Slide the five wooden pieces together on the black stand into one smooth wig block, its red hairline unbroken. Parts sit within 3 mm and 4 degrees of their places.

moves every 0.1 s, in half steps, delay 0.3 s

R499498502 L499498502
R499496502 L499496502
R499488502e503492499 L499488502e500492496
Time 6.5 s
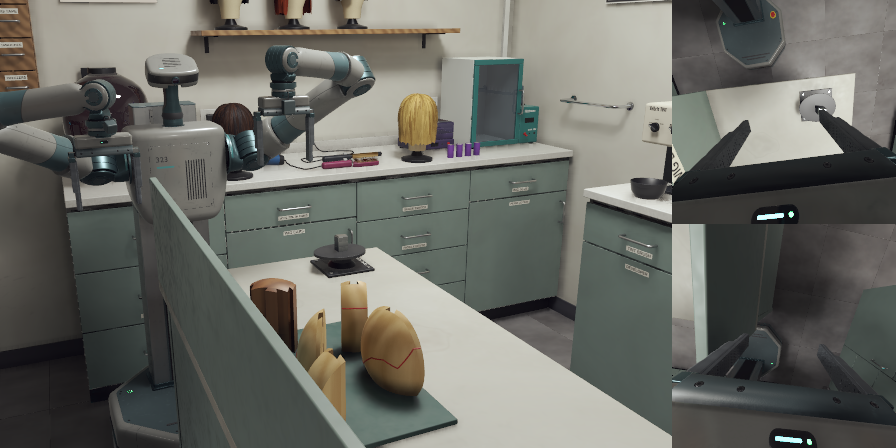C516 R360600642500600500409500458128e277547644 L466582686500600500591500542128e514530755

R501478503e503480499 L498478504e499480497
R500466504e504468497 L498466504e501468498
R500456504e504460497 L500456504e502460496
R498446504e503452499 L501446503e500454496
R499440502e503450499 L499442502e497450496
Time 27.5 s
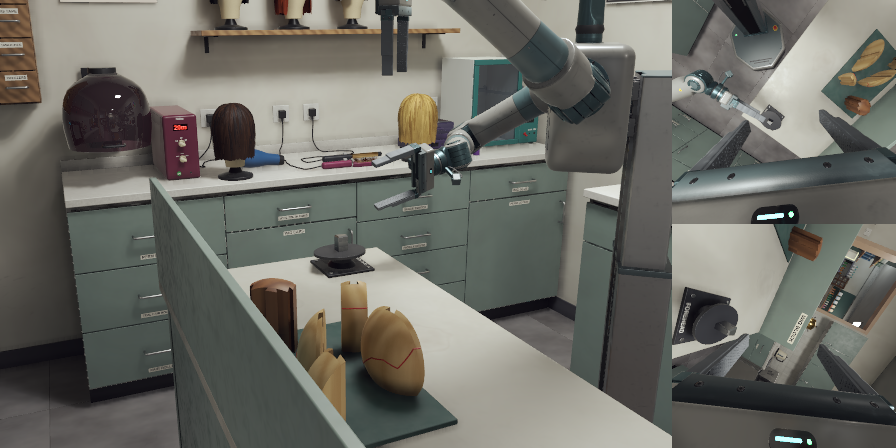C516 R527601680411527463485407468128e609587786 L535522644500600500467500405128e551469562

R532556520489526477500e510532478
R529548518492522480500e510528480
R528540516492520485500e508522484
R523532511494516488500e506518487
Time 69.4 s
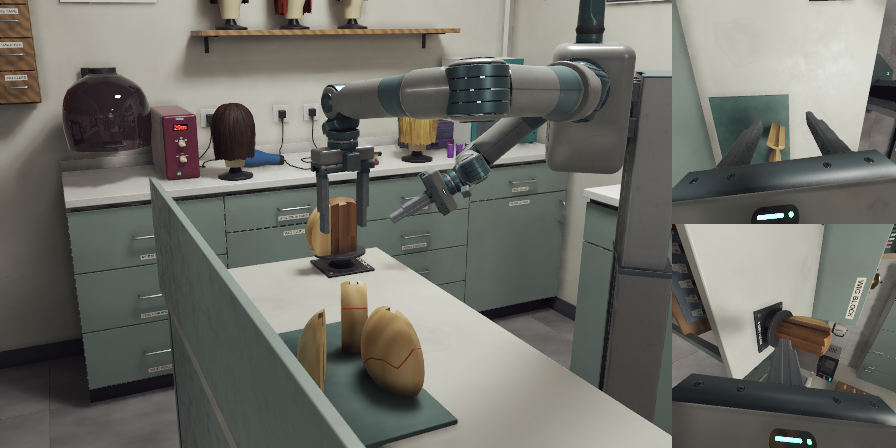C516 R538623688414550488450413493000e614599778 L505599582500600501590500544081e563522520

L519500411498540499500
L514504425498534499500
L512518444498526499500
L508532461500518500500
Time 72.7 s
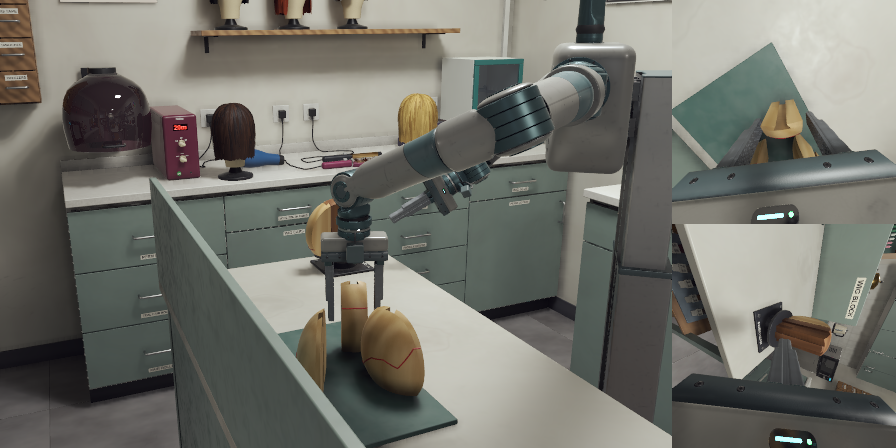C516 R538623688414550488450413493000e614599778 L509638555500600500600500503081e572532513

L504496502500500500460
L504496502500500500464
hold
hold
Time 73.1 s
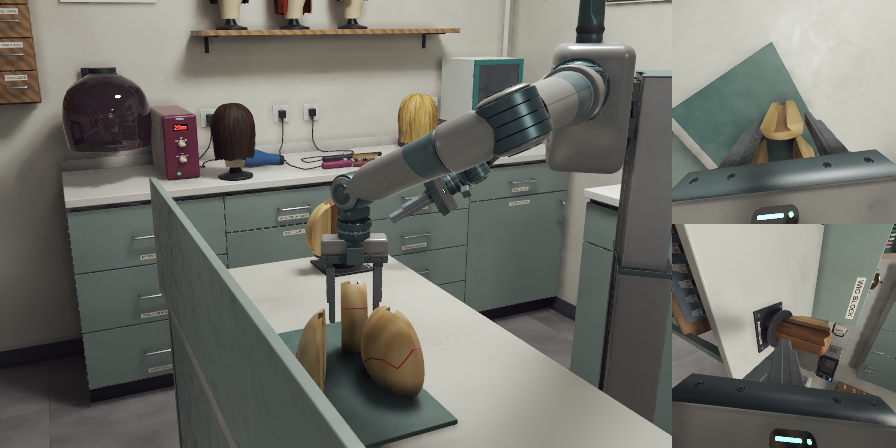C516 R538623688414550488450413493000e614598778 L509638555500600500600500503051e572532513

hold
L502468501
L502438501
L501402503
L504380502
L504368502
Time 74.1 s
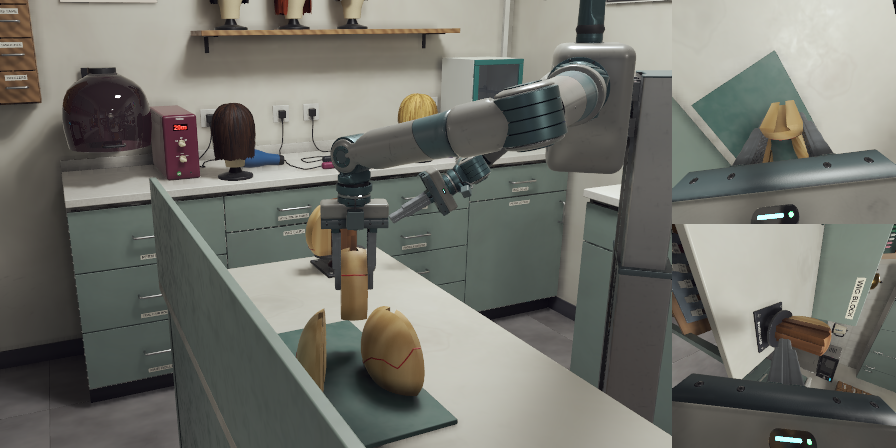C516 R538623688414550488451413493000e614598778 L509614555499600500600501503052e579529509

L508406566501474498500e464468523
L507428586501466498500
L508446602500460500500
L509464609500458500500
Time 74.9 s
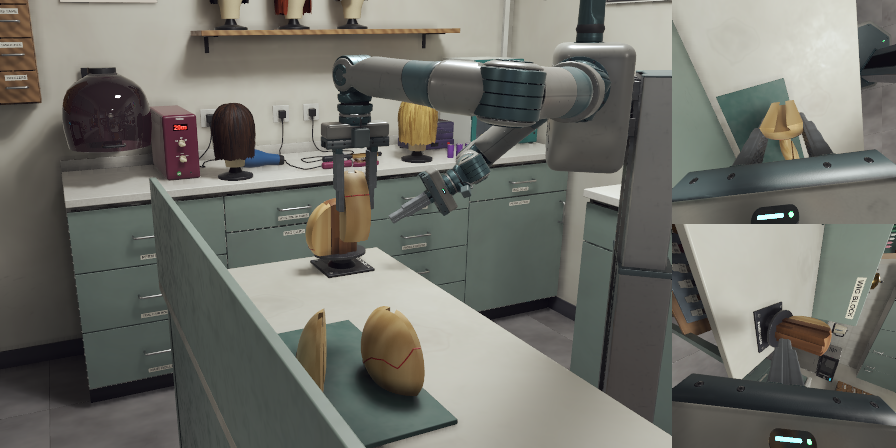C516 R538623688414550488450413493000e614598778 L510584579500600500593500536052e566520517

L511488614502454501500
L511488614502454501500
L509488613502454501500
L510490612500456500500
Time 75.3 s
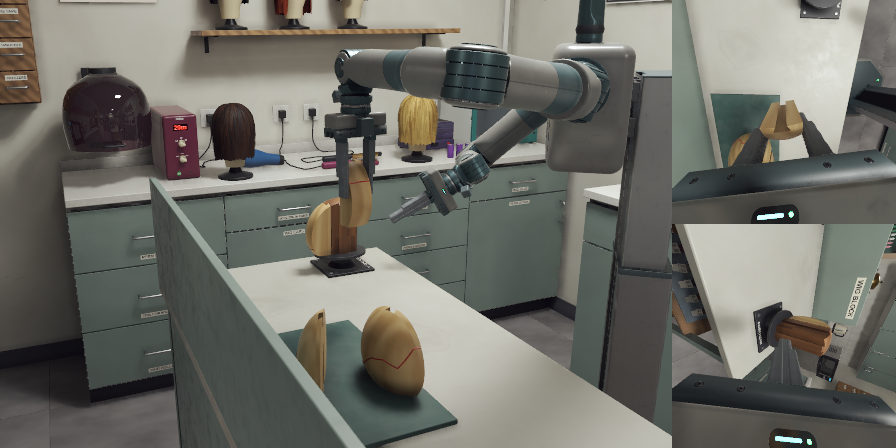C516 R538623688414550488450413493000e614599778 L511582599500600499579500561052e554513529

L510490612500456500500e441470589
L509490613502456501500e446466594
L509488613502454501500e449470595
L511488614502454501500e453478597
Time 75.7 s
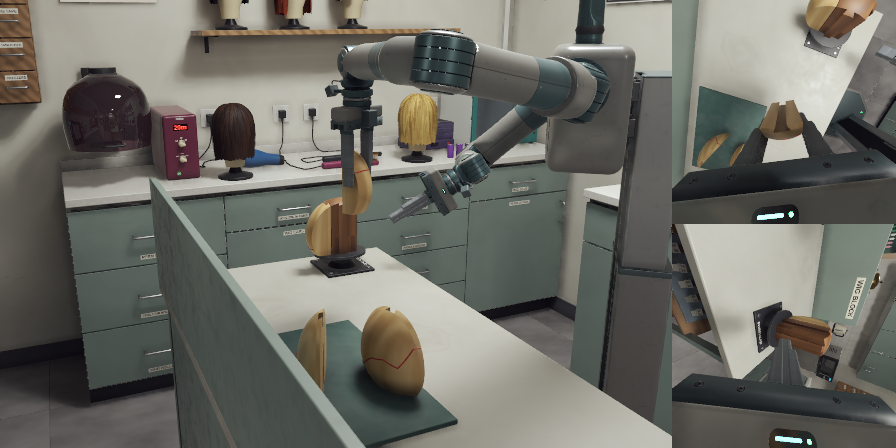C516 R538623688414550488450413493000e614599778 L512581620500600499559501581052e543508544

L512490613500454500500e457478603
L509490613500456500500
L509490613500456500500
L509488613501456503500
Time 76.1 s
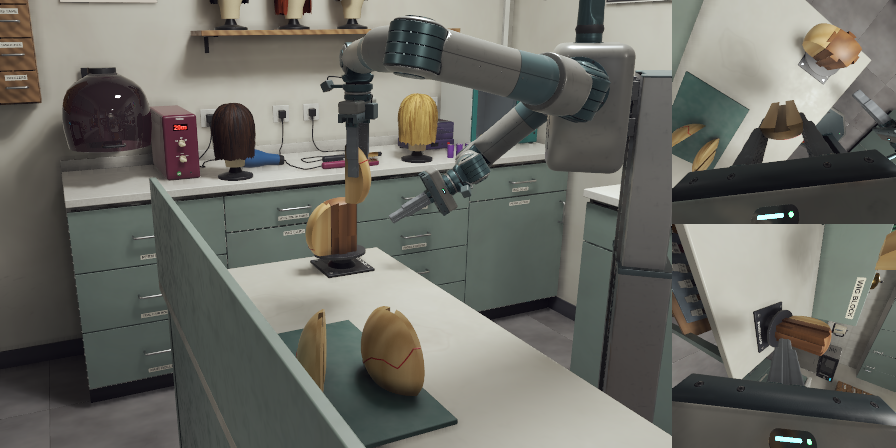C516 R538623688414550488450413493000e614599778 L514580640500600500533500594052e534503561

L510490612501454503500
L510490612501454503500
L511490610502456501500e487484609
L509490605502458501500e492484607
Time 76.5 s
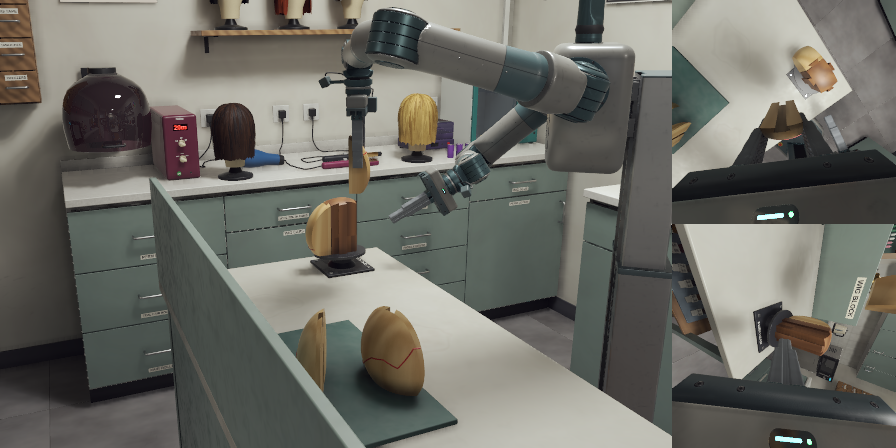C516 R538623688414550488450413493000e614599778 L515578661500600499506501600052e529499581

L508492597500460500500
L508502580500468500500
L506512561502476501500
L505524536502484501500
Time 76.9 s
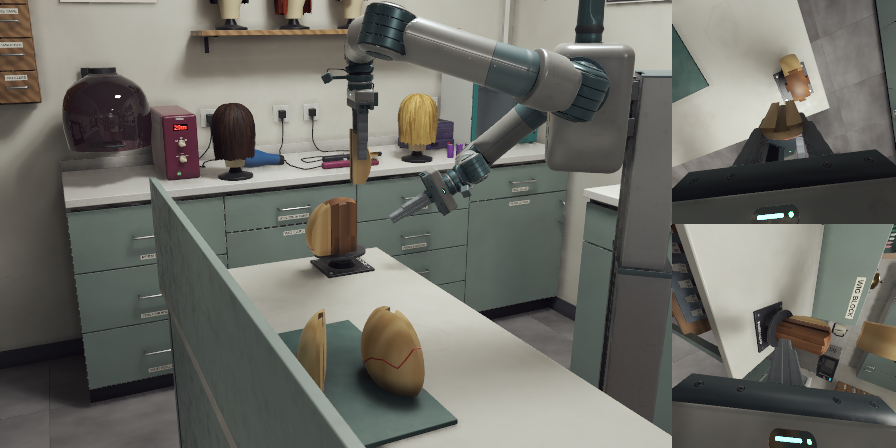C516 R538623688414550488450413493000e614599778 L516577681500600499478501597052e527496600

L504534520
L504536506
L502536501
L503532499
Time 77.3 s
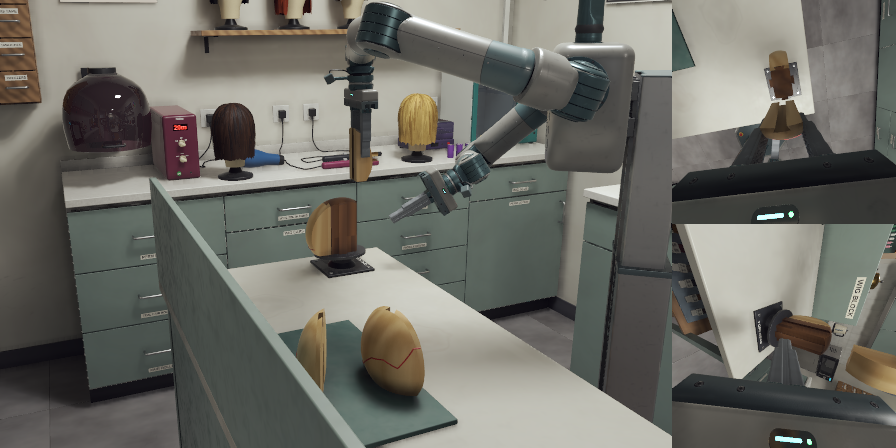C516 R538623688414550488450413493000e614599778 L517580691500600499464501593052e527498609

L503528499
L503516499
hold
hold
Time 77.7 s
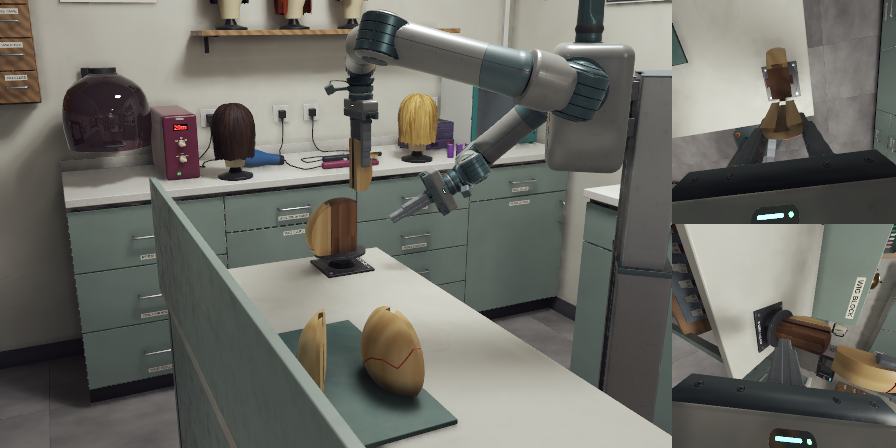C516 R538623688414550488450413493000e614599778 L517587692500600500463500593052e526502609

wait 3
L502498496
hold
L502498496
hold
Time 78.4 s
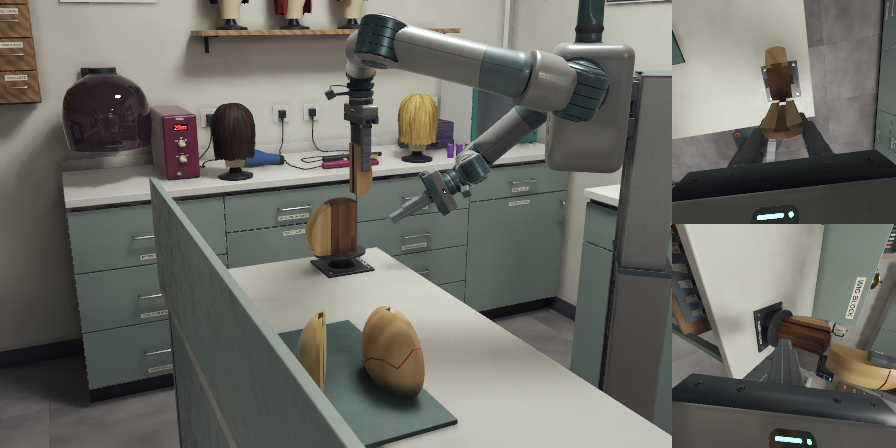C516 R538623688414550488450413493000e614599778 L517589692500600500463500593052e526502609

hold
L503500499500498500500
L503504499
L503508499
L503510499
L503510499
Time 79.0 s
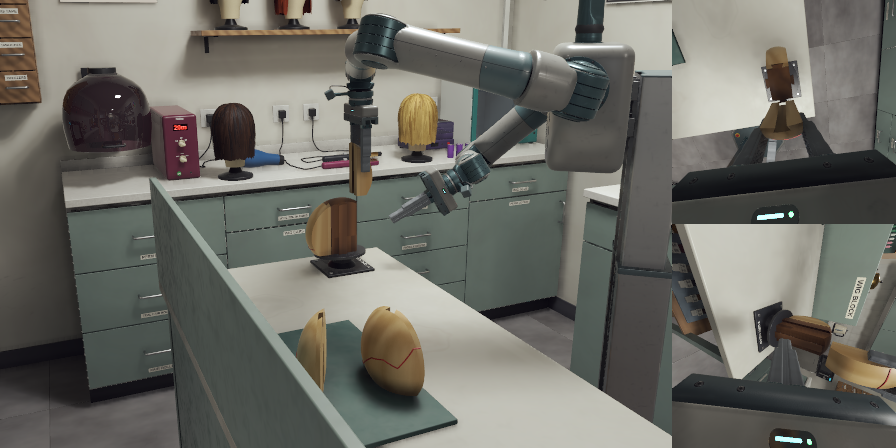C516 R538623688414550488450413493000e614599778 L517589692500600500463501593052e526503609

L503510499
L501510498
L501510498
L501510498
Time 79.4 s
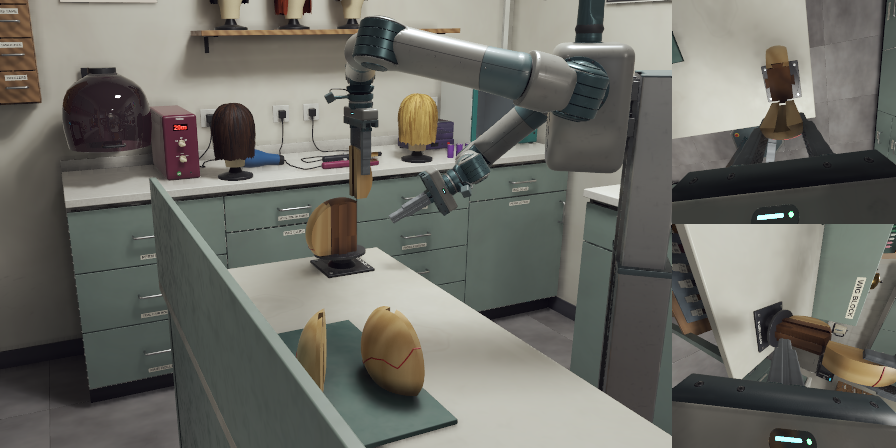C516 R538623688414550488450413493000e614599778 L517591692501600500462501593052e525504609

L503510499
L503510499
L503510499
hold
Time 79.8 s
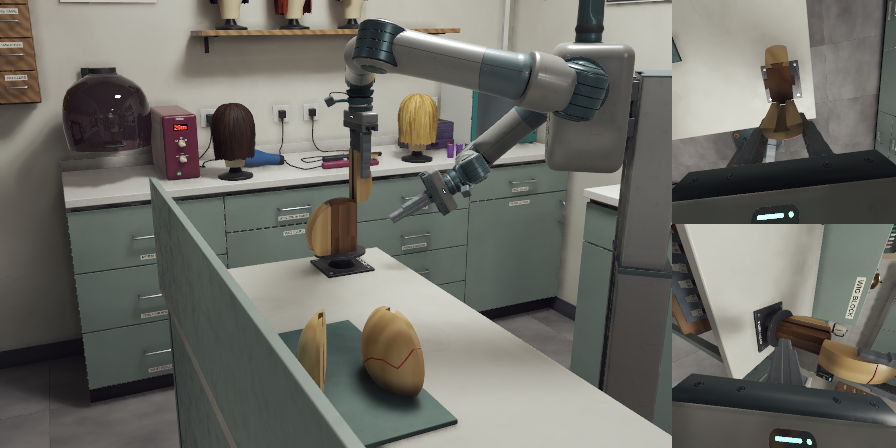C516 R538623688414550488450413493000e614599778 L517593692500600500463501593052e525505610

L503502499
hold
hold
hold
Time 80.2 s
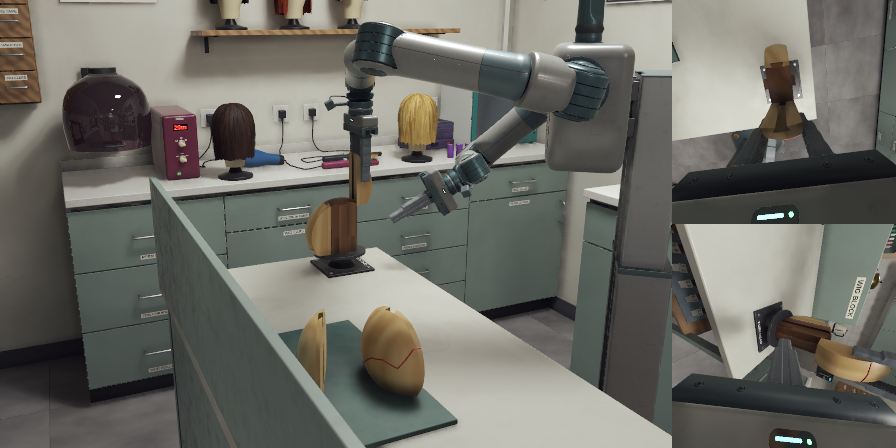C516 R538623688414550488450413493000e614599778 L517595692500600500463501593052e525506610

L503512499
L503530499501500503500
L501548498
L501558498
L503562499
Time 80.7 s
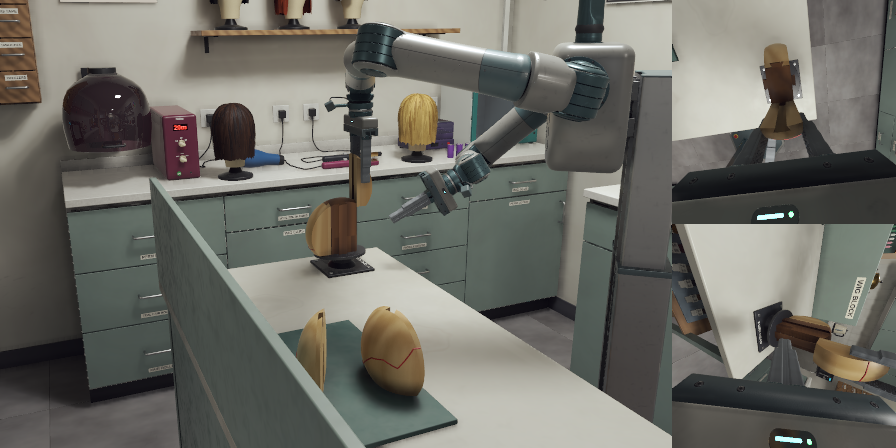C516 R538623688414550488450413493000e614599778 L517598692500600500463500593052e524508610

L503564499e496536513
L503564499500498500500
L501564498
L502562501
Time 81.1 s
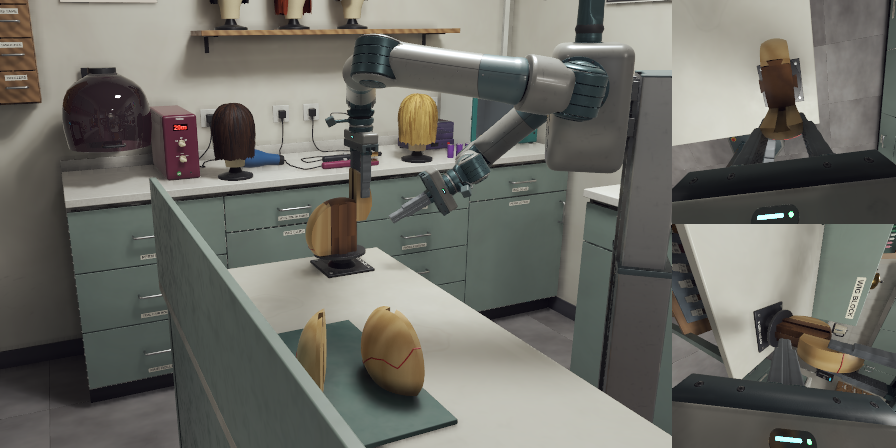C516 R538623688414550488450413493000e614599778 L517609692500600500463500593052e523514611

L503558499
L503546499
L501532498
L501522498
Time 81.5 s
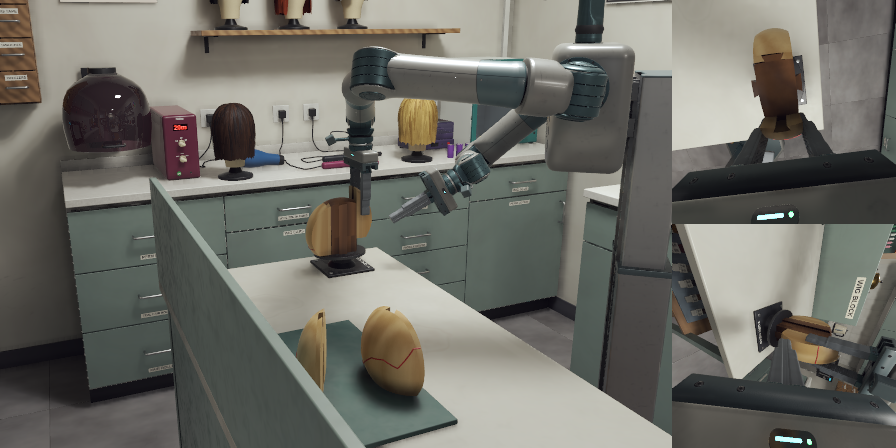C516 R538623688414550488450413493000e614599778 L517621692500600500462500592052e523521613

L503518499500498500520
L503512499
hold
hold
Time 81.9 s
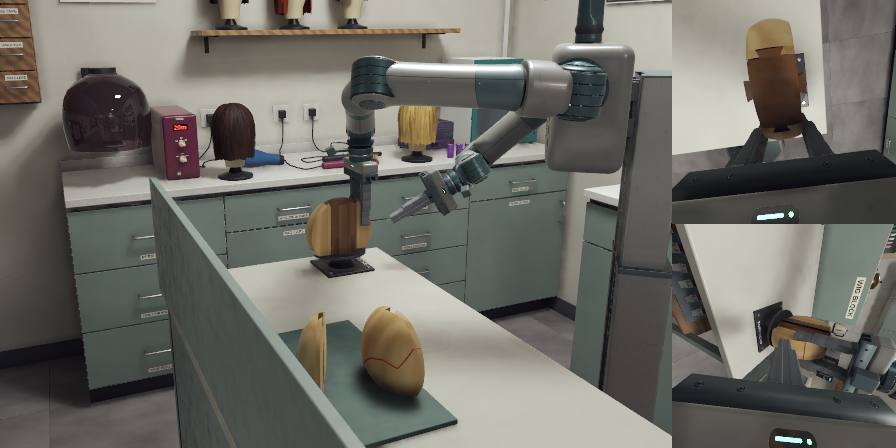C516 R538623688414550488450413493000e614599778 L517627692500600500461500592069e523525614

hold
hold
R484494492 L501470498
R466492483 L501442498
R450488476500502500500 L501410498
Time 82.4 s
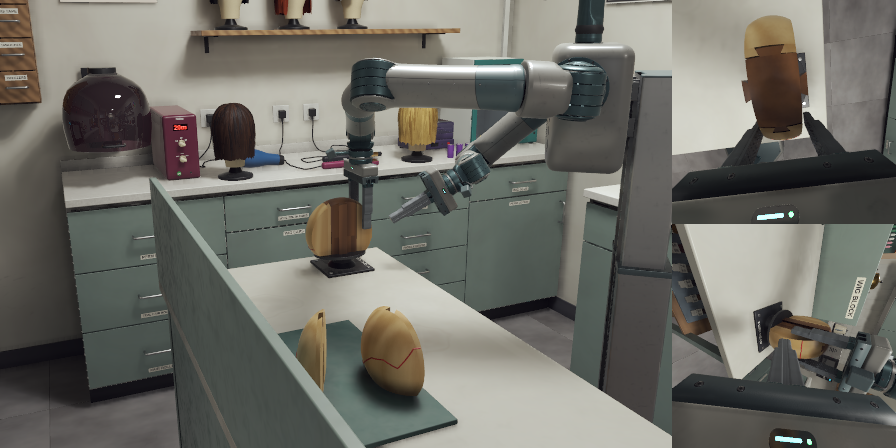C516 R538623688414550488450413493000e614599778 L517628692500600500461500592072e523525614

R446490474 L503400495500502500500
R444488473500502500500e457486470 L503406488500504500500e505444480
R448488475e458484473 L504424473500506500500e504454469
R455490478500502500500e465486476 L504446451500510500500e504466451
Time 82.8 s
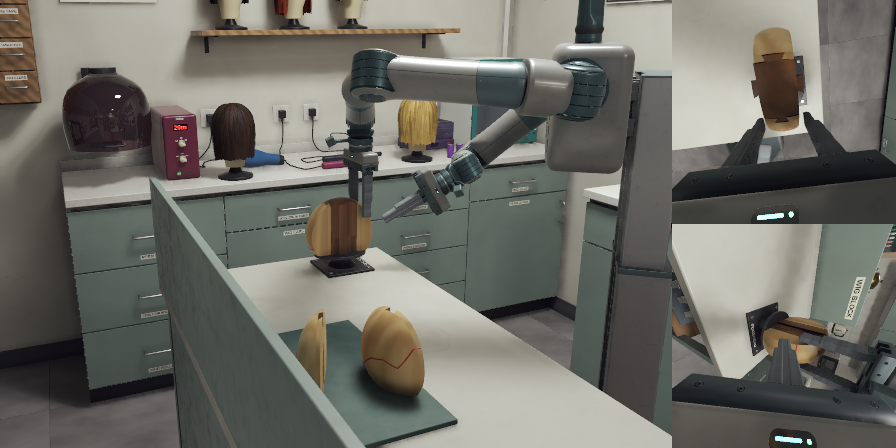C516 R530622685414550489450414493000e608598774 L516615691499600500461500592072e523518612

R463492484 L504464428500516500500
R477494489 L504476404500522500500
L505482385499526497500
L505484376498530499500
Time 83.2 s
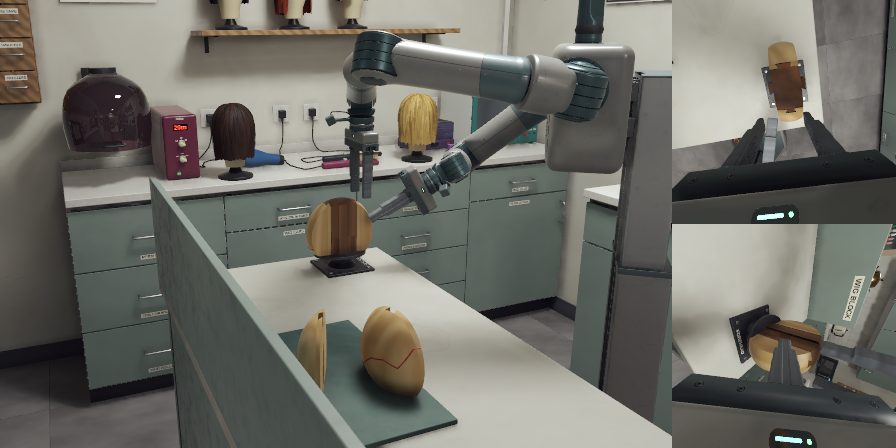C516 R521621681414550490450414494000e601595769 L517604684499600500467499594072e524510603

L506484374498530499500
L507488372500530500500e530498379
L506490374500530500500e536500380
L506492374498530499500e542504382
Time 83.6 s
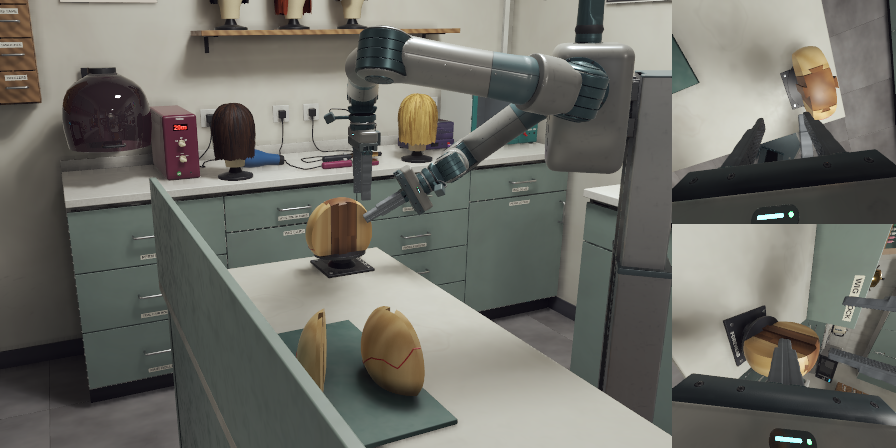C516 R519620680414550490450414494000e601595768 L517601662499600500484500599072e527509581

L506492374498530499503e547512385
L506494374498528499500e553516386
L506496374498528499500e559516391
L507498375498528499500e565520394
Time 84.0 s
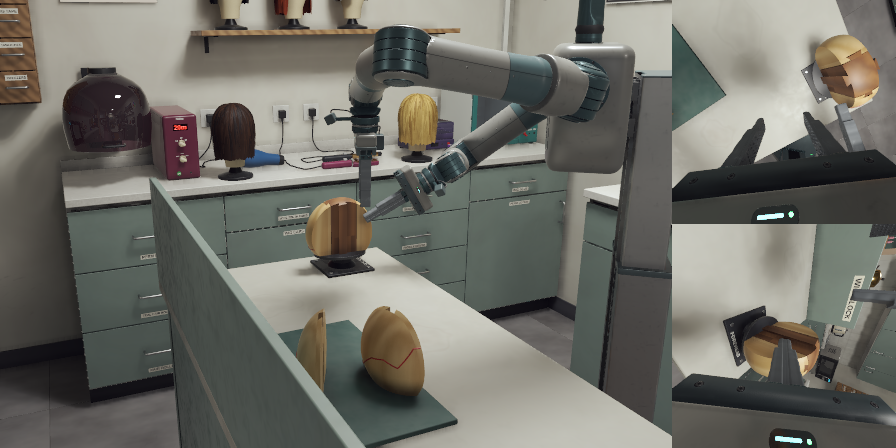C516 R519621680414550490450414494000e601595768 L518599639500600501504499600075e534509558

L507498375498530499500e569526398
L506498374498530499500e578524400
L506500374498530499500
L506498374497530501500
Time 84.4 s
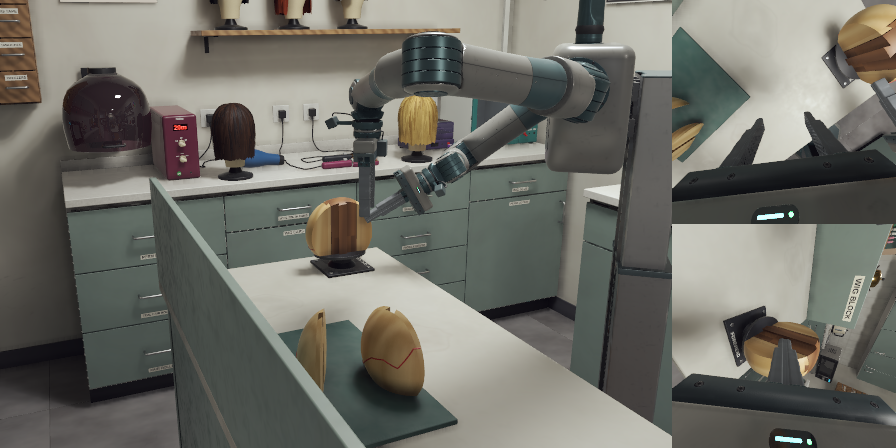C516 R519620680414550490450414494000e601595768 L518599615500600501522499598075e547513537

L506496374499530502500
L506498374499530502500
L506498374498528499503
L507498375498528499500
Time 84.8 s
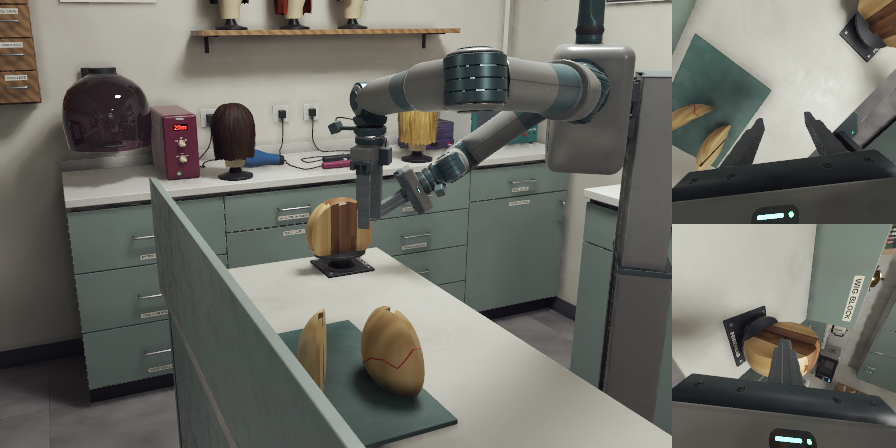C516 R519620680414550490450414494000e601595768 L519599592500600501540499592075e563519520

L505498376498530499500
L506498374497530501500
L506498374497530501500
L506498374497530501500
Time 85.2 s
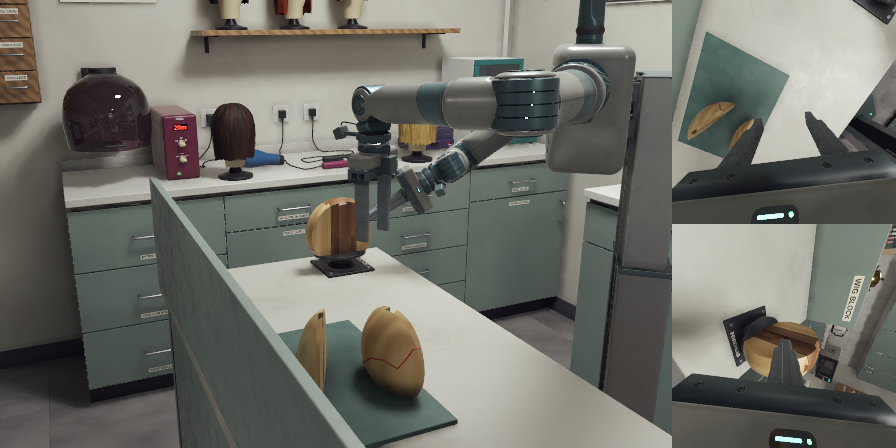C516 R519620680414550490450414494000e601595768 L519599569500600501556499583078e580527508

L506498374500530500500
L507498376498528499500
L506498383498528499500e545528489
L506500401497524501500e533524492
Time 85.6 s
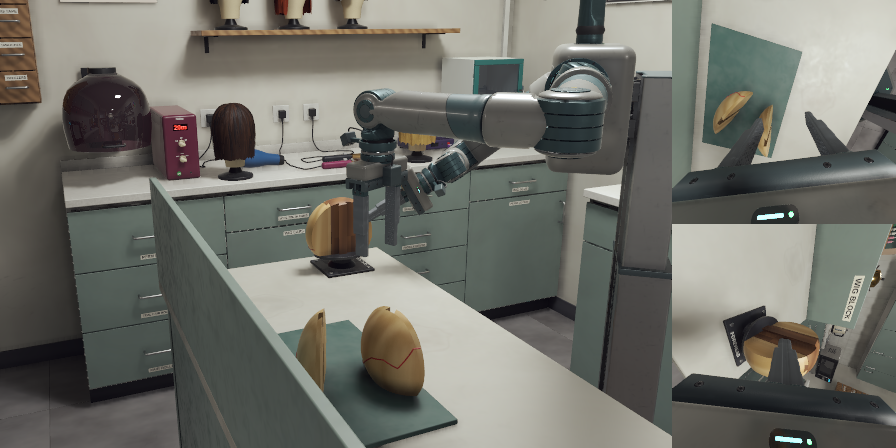C516 R519620680414550490450414494000e601595768 L520599545500600501571499571078e594533502

L503506419499520502500
L505522444497514501500
L503534466
L503542484498504499500
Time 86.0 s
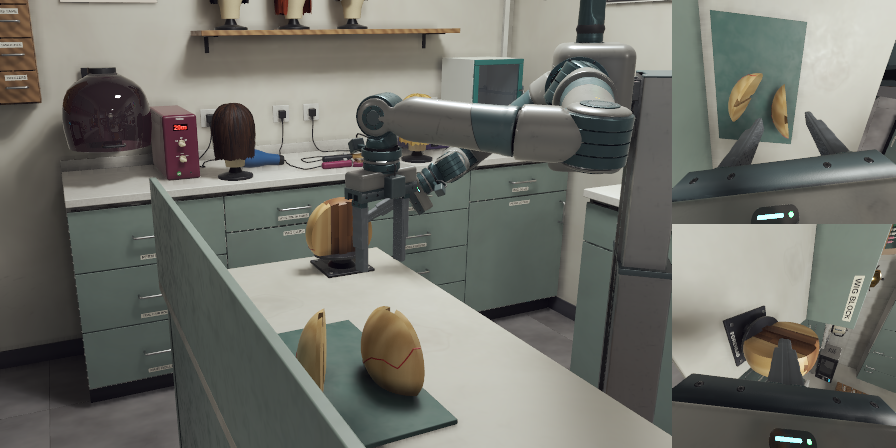C516 R519620680414550490450414494000e601595768 L520600526500600501581499559078e602538500

L503542495
L503538499
L502530501499500502500
L502518501
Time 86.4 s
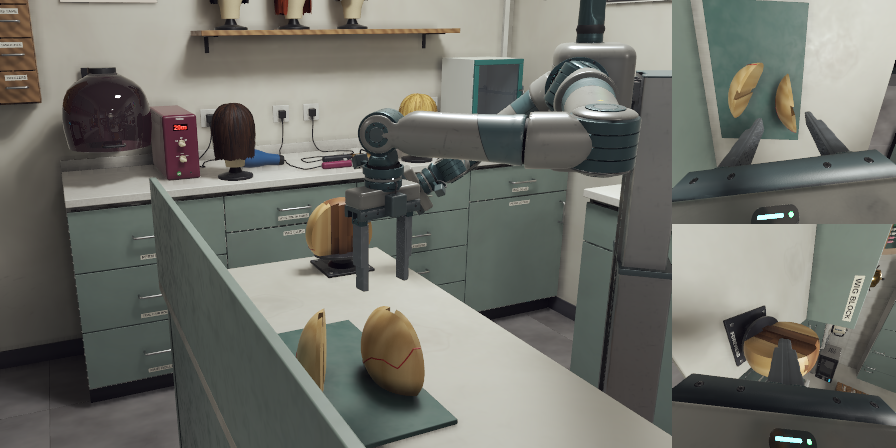C516 R519621680414550490450414494000e601595768 L520607521501600500583499556078e603538500

hold
hold
hold
hold
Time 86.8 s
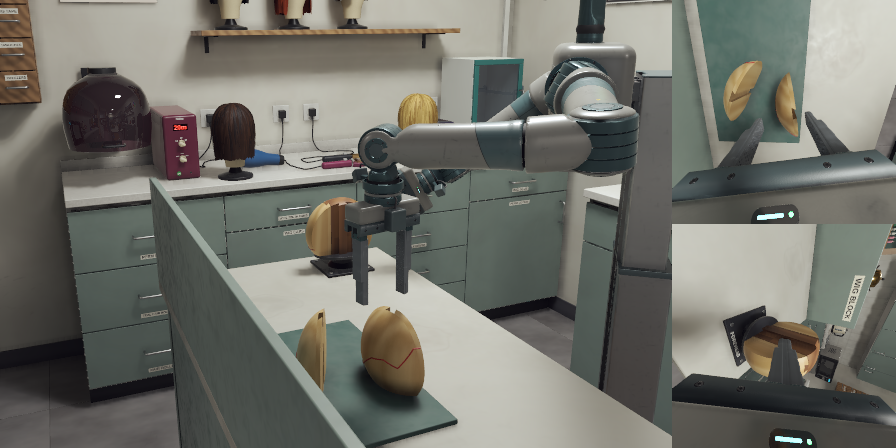C516 R519620680414550490450414494000e601595768 L520612521500600500583500556078e603538500

hold
L503496504
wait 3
L504524502
L505552503
L506580501
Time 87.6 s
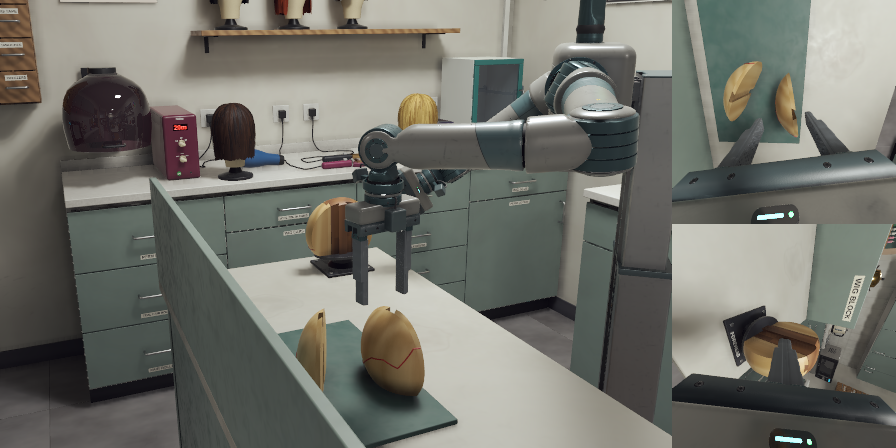C516 R519620680414550490450414494000e601595768 L520612522500600500583500556078e603538500

L504590502
L504594502
L502588501e463484509
L502572501e464484509
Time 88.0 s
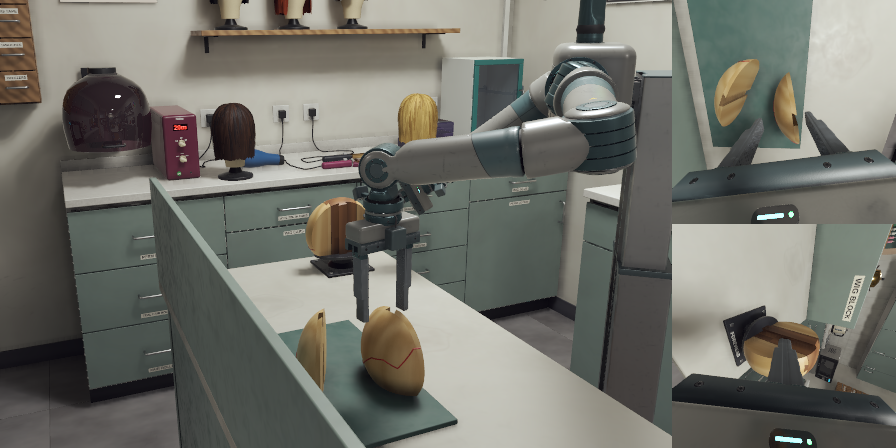C516 R519620680414550490450414494000e601595768 L521624522501600500583500556078e601537500

L504554500e470488508
L504540502
L504530502
L502518501
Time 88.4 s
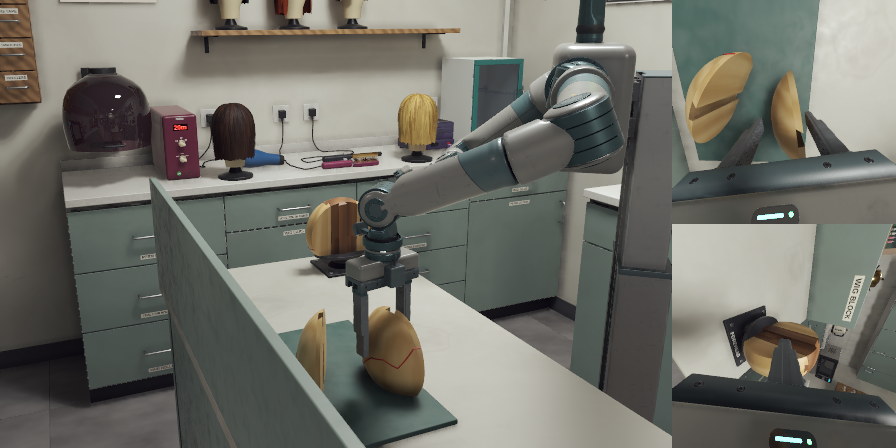C516 R519621680414550490450414494000e601595768 L520639522501600500583500556078e595534502

L502506501
hold
L504496502500500500460
hold
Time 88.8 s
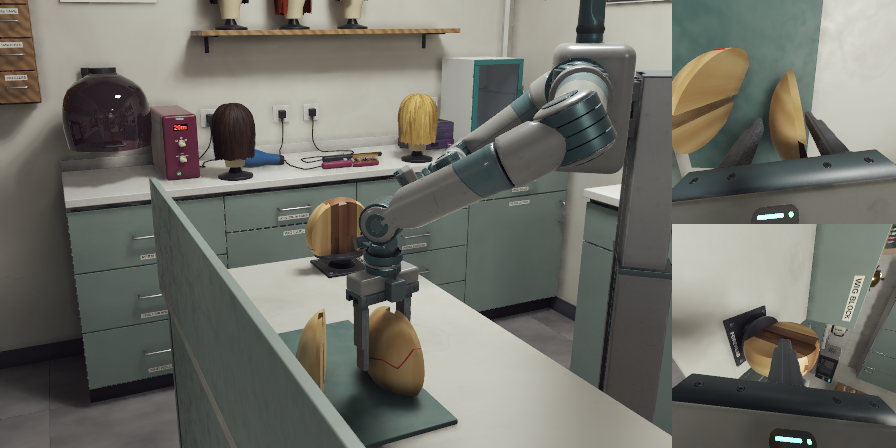C516 R519620680414550490450414494000e601595768 L521644521500600500583500556078e593534503

hold
hold
hold
hold
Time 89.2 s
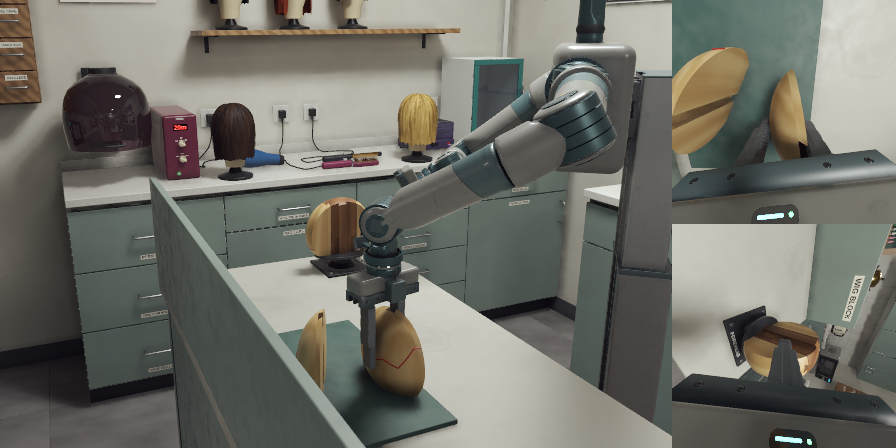C516 R519621680414550490450414494000e601595768 L521643522500600500583500556049e593534503

L502470501
L502440501
L501402503
L503380504
L503368504
L503366504
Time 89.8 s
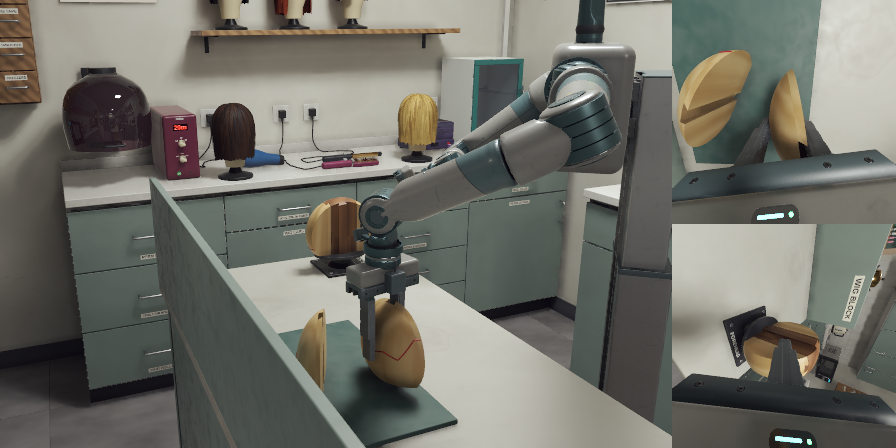C516 R519621680414550490450414494000e601595768 L521635521500600500583500556049e597534501

L500368513500498500500
L499374526500494500500
L498388546500490500500
L496402563500484500500
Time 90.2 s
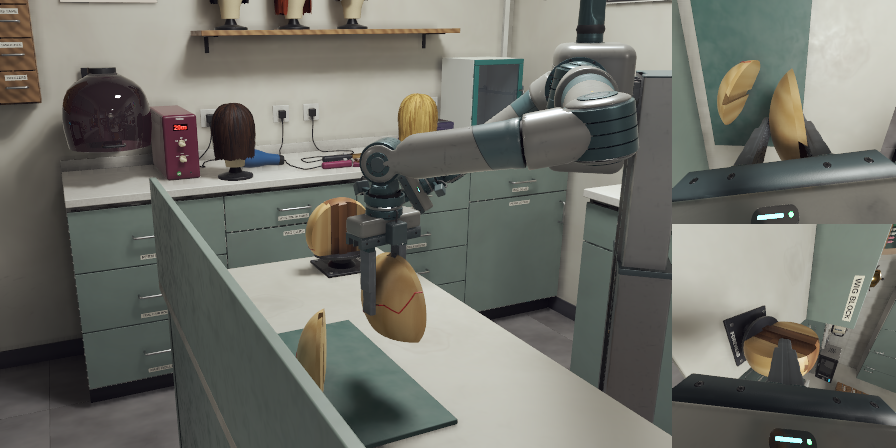C516 R519620680414550490450414494000e601595768 L521612522500600500583500556049e603534500

L494424586500478500500
L494442604501474498500
L492460618501472498500
L492474627500470500500
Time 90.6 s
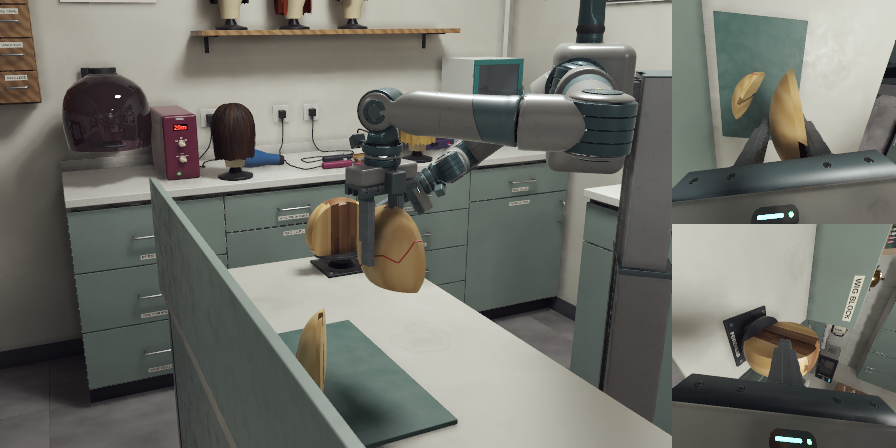C516 R519620680414550490450414494000e601595768 L520594532499600500577500564049e599532501

L491484629500468500500
L493488630500466500500
Re498500499 L493488630502466501500e415474543
L493486630502466501500
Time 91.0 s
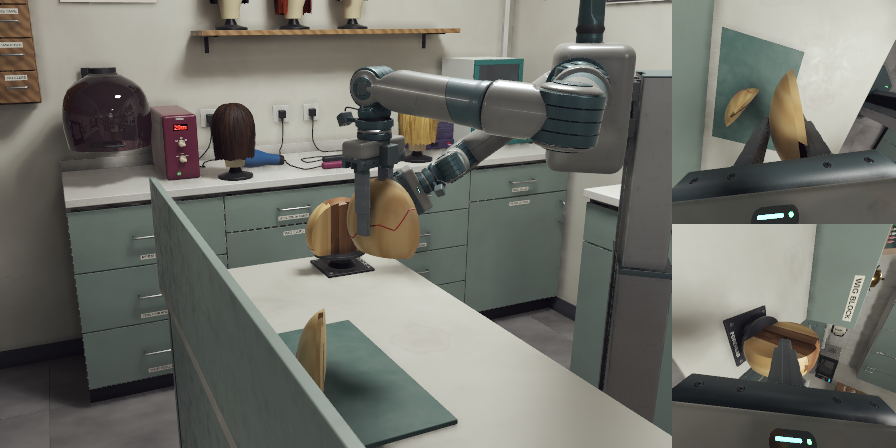C516 R519621680414550490450414494000e601595768 L517589554500600499564501577049e587529505

L491486629502468501500
L491486629500468500500
L491488629500468500500
L491488629502466501500e411470577
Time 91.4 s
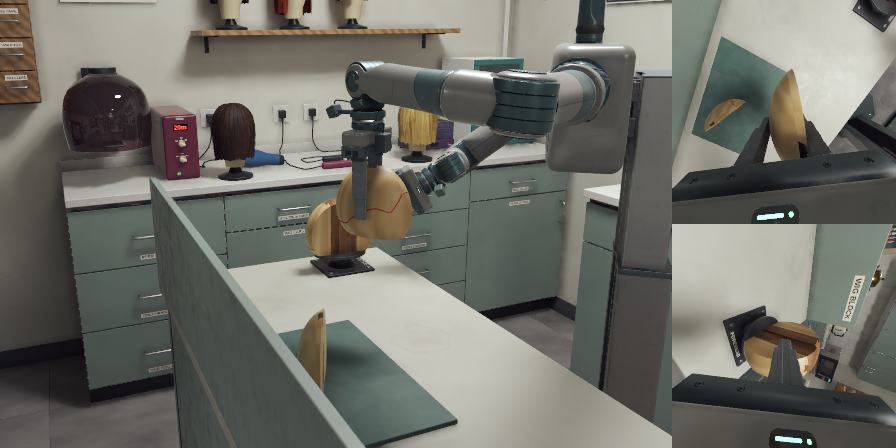C516 R519621680414550490450414494000e601595768 L515587578500600500546500589049e571524514

L493488630502466501500
L493486630502466501500
L493486630502468501500
L491488629500468500500
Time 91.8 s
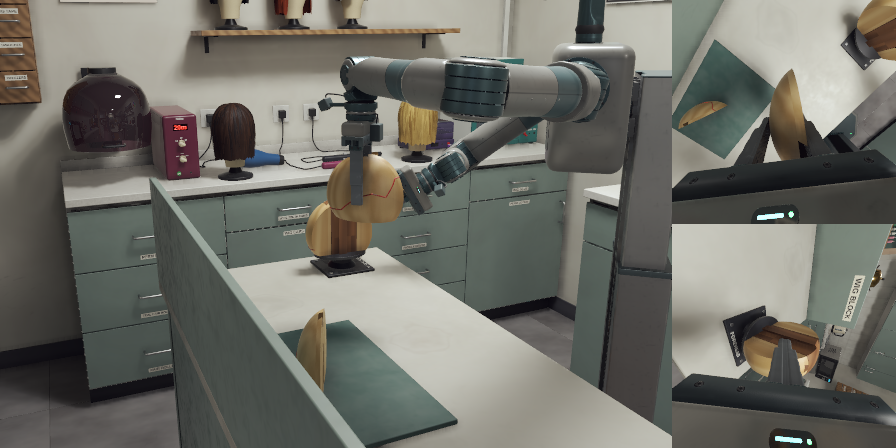C516 R519621680414550490450414494000e601595768 L513586601500600500526500596049e555519527

L491488629500468500500e428478607
L491488629502466501500e435476611
L491486629502466501500e442480610
L491486629502468501500e448480617
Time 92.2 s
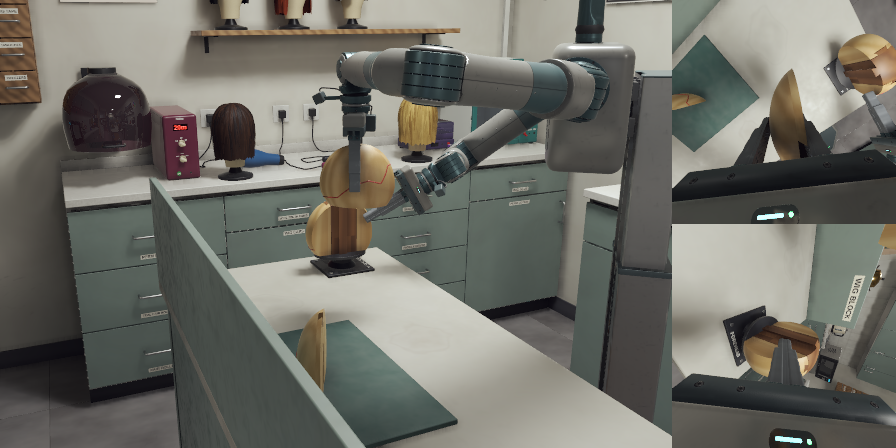C516 R519621680414550490450414494000e601595768 L511585625500600499506501600049e540515546

L493488630502468501500
L492488627501468503500
L493488619501470503500
L492490607499472502500
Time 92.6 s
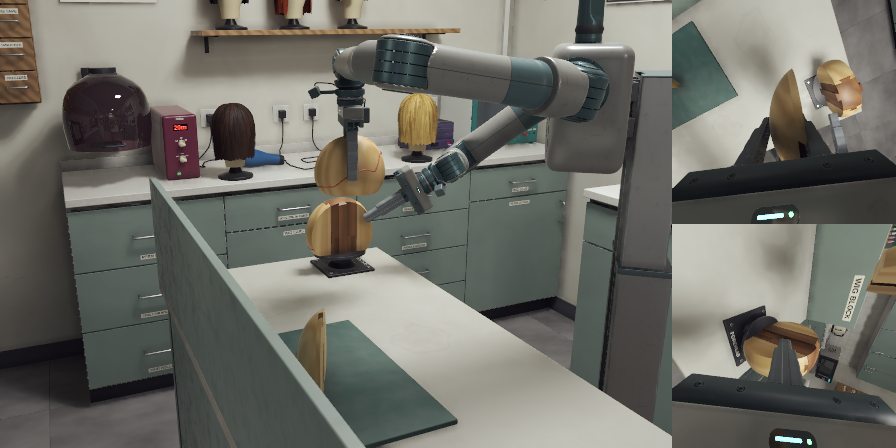C516 R519621680414550490450414494000e601595768 L508583648500600500485500599049e531511566

L497500585500478500500
L498510564502484501500
L500524538502490501500
L500532518
